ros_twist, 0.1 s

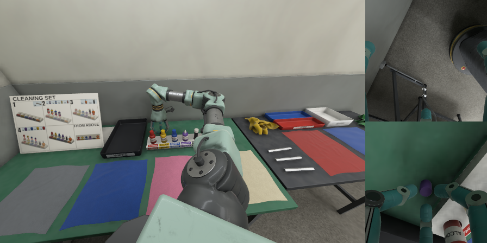R 385 -569 45, 0 0 -100, -45 90 0, 27, tips 0 -23 146, 19 11 145, -18 10 146. L 524 330 238, 0 0 -100, 0 -100 0, 142, tips 0 82 147, 71 -41 147, -71 -41 147. Base. Head -69 35. Camera 56 -83 521, 29 -76 -58, -93 -36 0

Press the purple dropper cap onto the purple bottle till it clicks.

right_twist: {linear: {x: 0.001, y: -0.001, z: -0.042}, angular: {x: 0.00, y: 0.00, z: 0.00}}
right_gripper: {position: 0.032}
right_thumb: {thumb_x: 0.000, thumb_y: 0.000, thumb_z: 0.000}
right_index: {index_x: 0.000, index_y: 0.000, index_z: 0.000}
right_middle: {middle_x: 0.000, middle_y: 0.000, middle_z: 0.000}
left_twist: {linear: {x: 0.000, y: 0.000, z: 0.000}, angular: {x: 0.00, y: 0.00, z: 0.00}}
left_gripper: {position: 0.142}
left_thumb: {thumb_x: 0.000, thumb_y: 0.000, thumb_z: 0.000}
left_index: {index_x: 0.000, index_y: 0.000, index_z: 0.000}
left_middle: {middle_x: 0.000, middle_y: 0.000, middle_z: 0.000}
cmd_vel: {linear: {x: 0.000, y: 0.000}, angular: {z: 0.00}}
head: {pan: 0.00, tilt: 0.00}
